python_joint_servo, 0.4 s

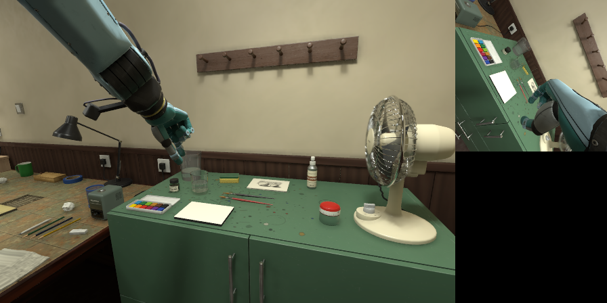R joints -13 -6 -4 131 -51 8 29, 703 -14 276, 25 -27 -93, 92 37 14, 19, tips 16 22 124, 16 69 124, 6 44 72, -10 40 65, -21 39 59. Torso joints 609. Camera 228 -318 403, 91 34 -22, 34 -94 -4
arm.servo_j([-0.220, -0.096, -0.071, 2.293, -0.895, 0.145, 0.510])
arm.gripper.move(0.019)
arm.move_thumb(0.016, 0.022, 0.124)
arm.move_index(0.016, 0.069, 0.124)
arm.move_middle(0.006, 0.044, 0.072)
arm.move_ring(-0.010, 0.040, 0.065)
arm.move_little(-0.021, 0.039, 0.059)
torso.move(0.609)

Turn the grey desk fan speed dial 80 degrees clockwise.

arm.servo_j([0.018, -0.045, 0.047, 2.297, -1.016, 0.011, 0.488])
arm.gripper.move(0.029)
arm.move_thumb(0.015, 0.017, 0.124)
arm.move_index(0.015, 0.078, 0.125)
arm.move_middle(0.006, 0.043, 0.074)
arm.move_ring(-0.010, 0.040, 0.066)
arm.move_little(-0.021, 0.040, 0.060)
